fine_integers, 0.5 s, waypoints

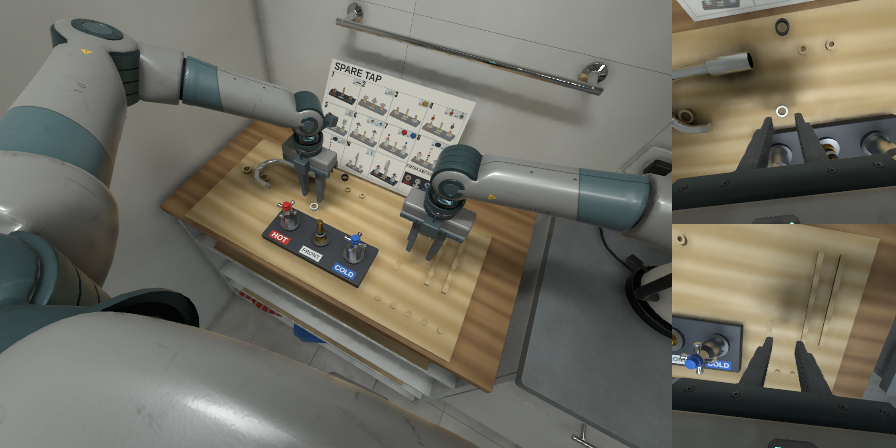R 512 -8 115, 0 0 -100, -10 -100 0, 37. L 584 309 79, -1 0 -100, -10 -100 0, 37. Base. Head 24 56. Camera 121 31 740, 50 23 -83, 41 -91 0
51186,-758,11495,31354,-1559,0,3726,58352,30856,7900,31361,-1525,-136,3654,0,0,0,4229,9835

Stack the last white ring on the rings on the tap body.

51159,-751,11510,31352,-1559,-5,3726,58698,31234,2292,31388,-1532,-9,3654,8,-5,-4,4221,9833
